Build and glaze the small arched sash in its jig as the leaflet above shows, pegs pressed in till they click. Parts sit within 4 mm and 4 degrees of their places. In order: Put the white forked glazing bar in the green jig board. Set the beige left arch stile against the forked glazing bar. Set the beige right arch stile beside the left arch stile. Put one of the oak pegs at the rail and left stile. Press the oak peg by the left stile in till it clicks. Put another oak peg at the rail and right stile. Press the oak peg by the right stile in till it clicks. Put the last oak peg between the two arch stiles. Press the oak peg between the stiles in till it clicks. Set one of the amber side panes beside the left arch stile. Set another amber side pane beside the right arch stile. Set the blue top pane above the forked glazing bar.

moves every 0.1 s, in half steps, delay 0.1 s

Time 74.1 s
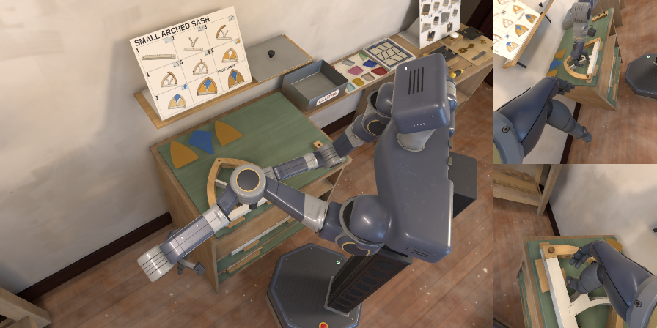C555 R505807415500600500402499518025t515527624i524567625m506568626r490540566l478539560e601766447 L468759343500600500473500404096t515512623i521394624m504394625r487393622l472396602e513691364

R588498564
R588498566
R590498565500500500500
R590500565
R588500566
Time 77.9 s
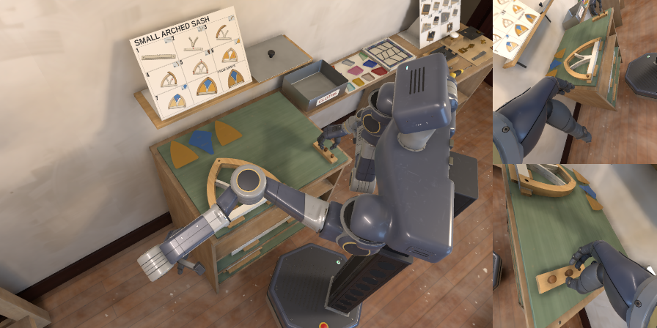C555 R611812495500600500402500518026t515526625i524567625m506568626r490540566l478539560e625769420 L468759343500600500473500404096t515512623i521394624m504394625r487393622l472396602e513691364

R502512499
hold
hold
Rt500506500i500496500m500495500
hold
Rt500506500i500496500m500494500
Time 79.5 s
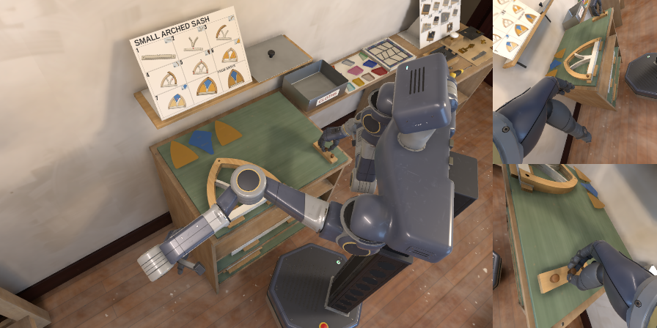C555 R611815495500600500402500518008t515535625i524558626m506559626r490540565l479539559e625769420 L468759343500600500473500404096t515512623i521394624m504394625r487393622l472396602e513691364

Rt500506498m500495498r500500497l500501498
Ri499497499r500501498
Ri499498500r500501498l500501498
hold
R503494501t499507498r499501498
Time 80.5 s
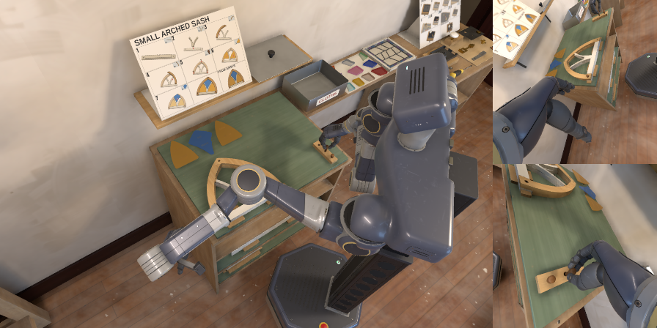C555 R611809495500600500402500518008t515535624i524557625m506559626r490541559l478540554e624769420 L468759343500600500473500404096t515512623i521394624m504394625r487393622l472396602e513691364

R502476499t500508498
R502488499r500500499
hold
hold
hold
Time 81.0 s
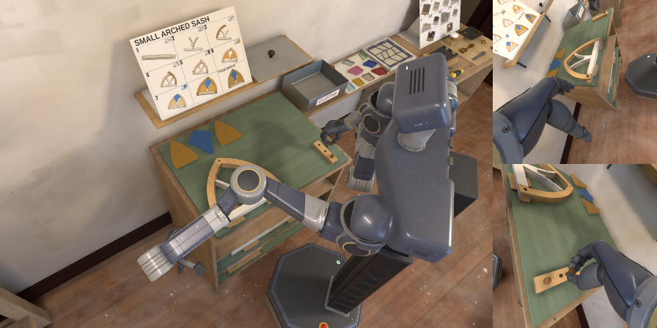C555 R611803495500600500402500518008t516535625i524557625m506559626r490542558l478541553e623769422 L468759343500600500473500404096t515512623i521394624m504394625r487393622l472396602e513691364

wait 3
R480500480e545492469
R458500460
R442498443
R431498432499500503500
R425498426
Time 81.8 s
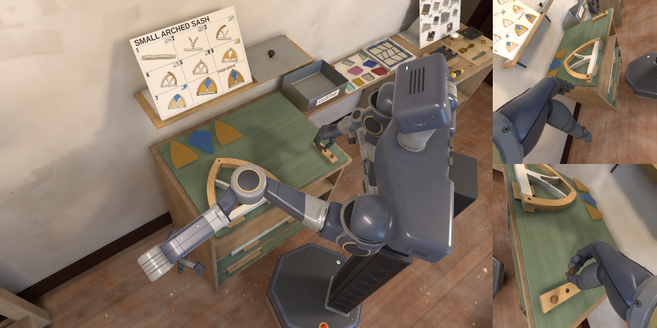C555 R601803485500600500402500518008t516535625i524557625m506559626r490542558l478541553e635765412 L468759343500600500473500404096t515512623i521394624m504394625r487393622l472396602e513691364

R424498427499500503500
R424498429
R425498430499500503500
R425498430
R427498430499500503500
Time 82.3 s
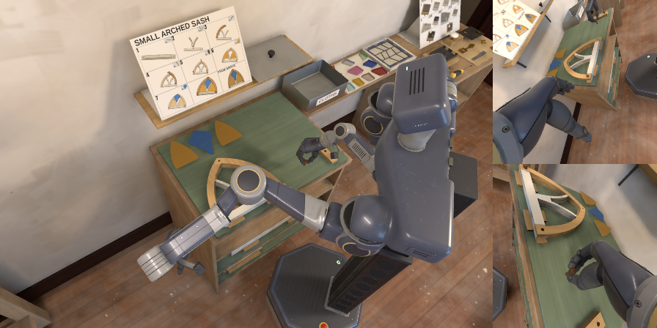C555 R579803466499600499402499518008t516535625i524557625m506559626r490542558l478541553e649757402 L468759343500600500473500404096t515512623i521394624m504394625r487393622l472396602e513691364

R426498428500500504500
R425498430
R428498431499500503500
R435502437
R455516459499500503500
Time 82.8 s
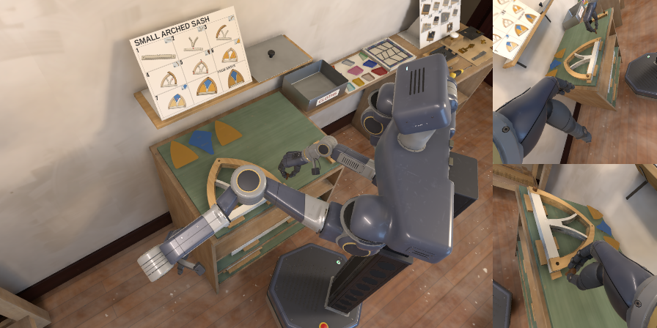C555 R558803446497600498402498518008t516535625i524557625m506559626r490542558l478541553e651756404 L468760343500600500473500404096t515512623i521394624m504394625r487393622l472396602e513691364

R479526478
R495518494
R502506499
hold
hold
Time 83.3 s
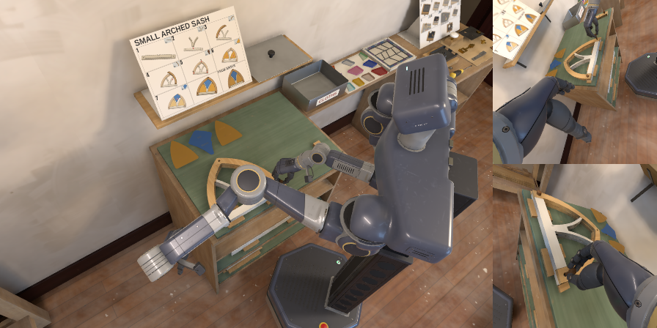C555 R553807442497600498402497518008t516535625i524557625m506559626r490542558l478541553e650758405 L468759343500600500473500404096t515512623i521394624m504394625r487393622l472396602e513691364

hold
R501502502497500499500
R501506502496500500500
R501506502
R503506501
R503506501
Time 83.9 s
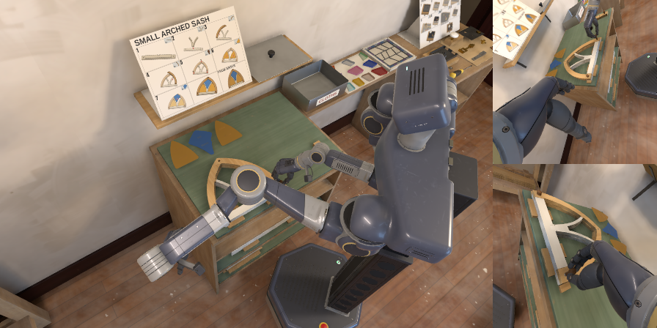C555 R553808442497600496402497518008t516535625i524557625m506559626r490542558l478541553e649758406 L468760343500600500473500404096t515512623i521394624m504394625r487393622l472396602e513691364

R502508499
hold
hold
hold
hold
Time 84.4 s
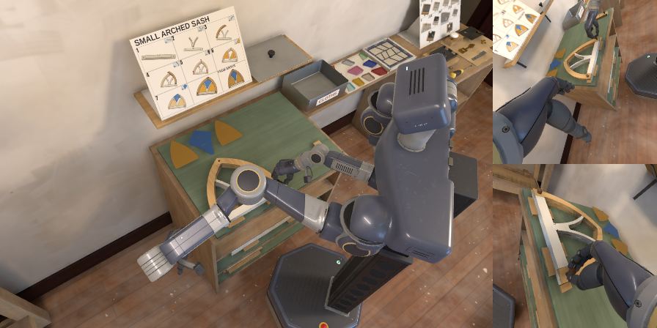C555 R553809442497600496402498518008t516535625i524557625m506558626r490542558l478541553e649758406 L468760343500600500473500404096t515512623i521394624m504394625r487393622l472396602e513691364

hold
R504502500
R504504500501500502500
R503504501
R503506501
R503508501
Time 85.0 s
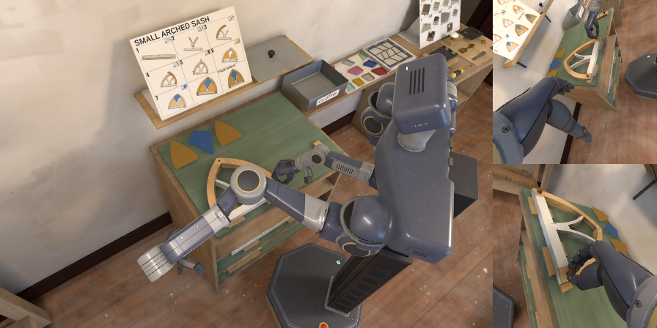C555 R553810442496600496402497518008t516535625i524557625m506558626r490542558l478541553e650758406 L468759343500600500473500404096t515512623i521394624m504394625r487393622l472396602e513691364

R503508501
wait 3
Rt499504499i500499500m500497499
Rt500501500i500499500m500499500
Rt500498500i500502500m500501500
Rt500497500i500503500m500503500
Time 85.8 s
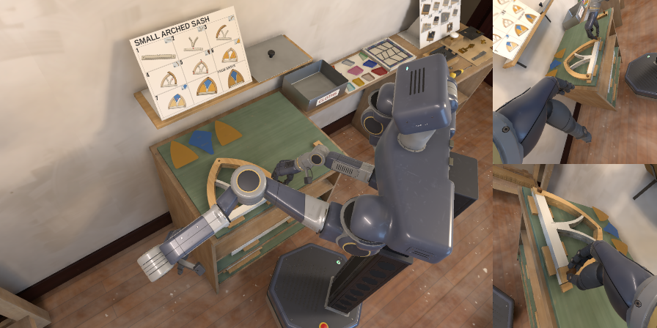C555 R553811442496600497402496518009t516534625i524557626m506559626r490542558l478541553e650758406 L468760343500600500473500404096t515512623i521394624m504394625r487393622l472396602e513691364

Rt500496500i500504500m500504500
Rt500493500i500508500m500508500r500500502l500500501
Rr500498503
Ri500505500m500504500r500497504l501498503
Rr500498504l501498504
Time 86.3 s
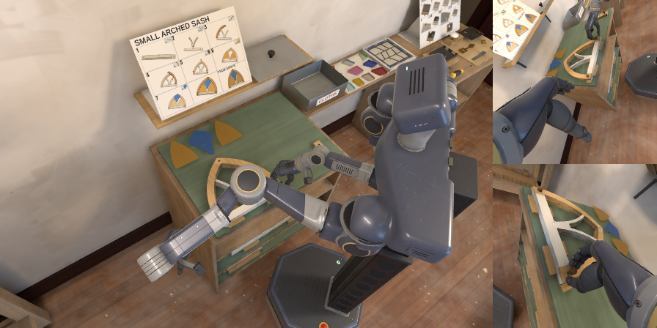C555 R553811442496600496402497518024t516527625i524565625m506566626r490541560l478541554e650758406 L468760343500600500473500404096t515512623i521394624m504394625r487393622l472396602e513691364

Rr500500502l500500503
Rr500500502l500500503
Rr500500502
Rr500500502l501499502
hold
Rr500501501
R502490499
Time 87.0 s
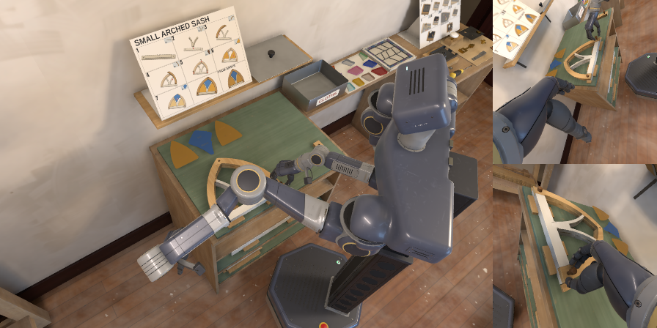C555 R553811442496600496402497518027t515526625i524567626m506567626r490539565l479539559e650758406 L468759343500600500473500404096t515512623i521394624m504394625r487393622l472396602e513691364

R502472499
R494468501502500499500
R478480505505500496500
R473494508506500493500
R479506507505500496500
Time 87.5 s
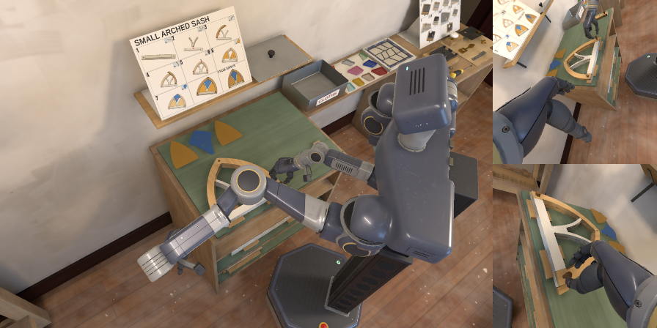C555 R551806443497600498402498518027t515526625i524567626m506567626r490540566l479539559e648760407 L468759343500600500473500404096t515512623i521394624m504394625r487393622l472396602e513691364

R489514505
R498514501500500500500
R504518498
R503522501t500502499
R503524501
